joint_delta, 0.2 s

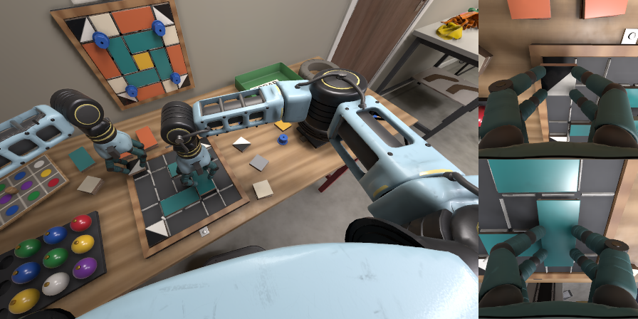R joints 86 11 -95 99 -95 85 -17, 387 41 63, 0 0 -100, 26 -97 0, 32, tips 19 -23 130, 19 25 131, -19 24 131, -19 -23 131. L joints 80 54 -86 101 83 -87 151, 483 245 62, 0 0 -100, 25 -97 0, 32, tips 19 24 130, 19 -24 131, -19 -24 131, -19 24 131. Torso joints 696. Base. Head -14 57. Camera 122 -16 532, 52 -13 -84, -25 -97 0

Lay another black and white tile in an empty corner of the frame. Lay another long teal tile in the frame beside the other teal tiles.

R486497485494484484499485t500517494i500473489m500472488r500527489 L483496493494487519504485t500481493i500530487m500530487r500471488 B500500500 E501500
